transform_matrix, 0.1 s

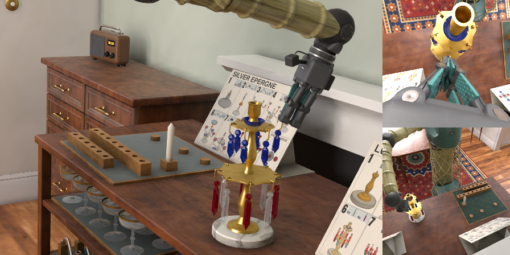R 828 -589 301, -32 13 -94, 37 93 0, 2. Base. Camera -111 -1728 657, 49 83 -26, 87 -49 7
matrix: -0.873 0.369 -0.320 0.828 0.345 0.930 0.130 -0.589 0.345 0.003 -0.938 0.301; gripper: 0.002
base: 0.000 0.000 0.000

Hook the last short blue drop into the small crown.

matrix: -0.872 0.369 -0.321 0.825 0.345 0.929 0.131 -0.588 0.346 0.003 -0.938 0.301; gripper: 0.000
